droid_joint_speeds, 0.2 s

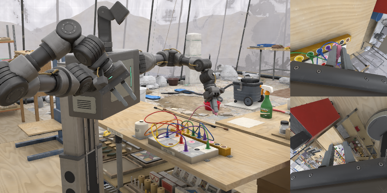R joints 144 85 -94 138 -79 36 34, 358 -361 414, 37 47 -80, -70 -42 -57, 24. L joints 96 89 -104 109 -52 17 -23, 439 474 178, 34 -47 -81, 58 -58 58, 13. Torso joints 824. Base. Camera 882 -1325 659, -42 88 -21, 90 43 -2

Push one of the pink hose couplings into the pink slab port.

[0.00, 0.00, 0.00, 0.00, 0.00, 0.00, -0.01, 0.78, 0.00, -0.11, 0.10, 0.27, -0.29, 0.01, 1.16, 1.00, 0.000, 0.000, 0.000, 0.00]
